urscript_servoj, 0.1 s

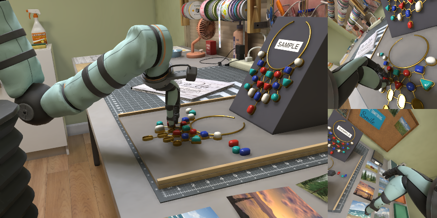R joints 124 34 -89 104 -129 94 -109, 464 55 325, 0 0 -100, 100 0 0, 81, tips 13 -10 103, 18 89 104, 3 90 105. L joints 17 5 -5 111 30 -155 141, 419 299 38, 0 0 -100, -13 -99 0, 6, tips 13 -28 105, 18 -45 105, 3 -49 105. Torso joints 231. Camera 485 -395 286, -11 95 -30, 99 10 -7
servoj([2.1709, 0.5908, -1.5553, 1.8105, -2.2518, 1.6320, -1.8993]) # right
rq_move(0) # right
set_thumb([0.013, -0.010, 0.103]) # right
set_index([0.018, 0.089, 0.104]) # right
set_middle([0.003, 0.090, 0.105]) # right
servoj([0.3020, 0.0816, -0.0813, 1.9386, 0.5318, -2.7031, 2.4558]) # left
rq_move(236) # left
set_thumb([0.013, -0.028, 0.105]) # left
set_index([0.018, -0.045, 0.105]) # left
set_middle([0.003, -0.049, 0.105]) # left
set_torso([0.231])

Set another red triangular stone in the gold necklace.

servoj([0.3090, 0.0844, -0.0808, 1.9114, 0.5239, -2.6860, 2.4668]) # left
rq_move(255) # left
set_thumb([0.013, -0.033, 0.104]) # left
set_index([0.017, -0.043, 0.104]) # left
set_middle([0.004, -0.046, 0.104]) # left
